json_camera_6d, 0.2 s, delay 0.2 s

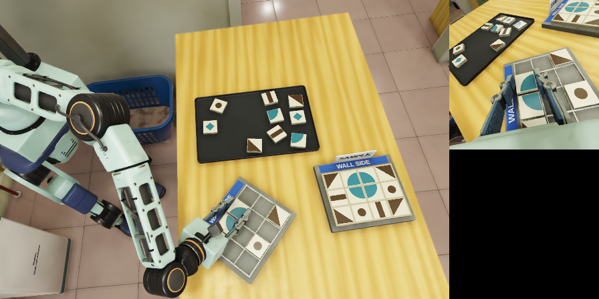R 31 164 836, 54 -35 77, 79 51 -32, 44. Base. Camera 880, -9 -43 -90
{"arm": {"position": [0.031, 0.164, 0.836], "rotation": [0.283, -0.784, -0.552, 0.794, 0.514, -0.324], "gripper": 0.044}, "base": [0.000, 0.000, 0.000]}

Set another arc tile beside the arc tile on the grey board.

{"arm": {"position": [0.032, 0.167, 0.845], "rotation": [0.282, -0.784, -0.553, 0.793, 0.515, -0.325], "gripper": 0.036}, "base": [0.000, 0.000, 0.000]}
